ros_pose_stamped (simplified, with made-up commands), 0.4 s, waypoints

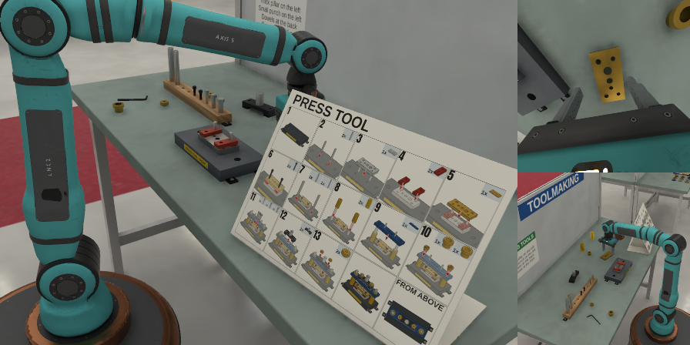R 493 -383 927, 0 1 -100, 79 -61 0, 80. Base. Camera -460 -871 1418, 74 47 -48, 54 -84 3
pose: {position: {x: 0.4929, y: -0.3833, z: 0.9266}, orientation: {x: -0.897, y: -0.442, z: -0.001, w: 0.003}}
gripper: {position: 0.0797}
base: {forward: 0.0000, left: 0.0000, turn_left: 0.000}

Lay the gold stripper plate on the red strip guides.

pose: {position: {x: 0.5003, y: -0.3925, z: 0.8850}, orientation: {x: -0.902, y: -0.432, z: 0.001, w: 0.000}}
base: {forward: -0.0002, left: -0.0001, turn_left: 0.000}
